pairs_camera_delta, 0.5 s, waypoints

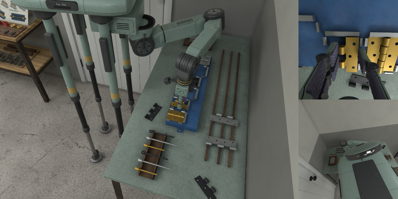R 148 12 1075, 2 62 79, -30 75 -59, 35. Base. Camera 869, 0 -67 -75

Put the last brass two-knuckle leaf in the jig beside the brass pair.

position x=+0 y=+6 z=+8 grip=-9
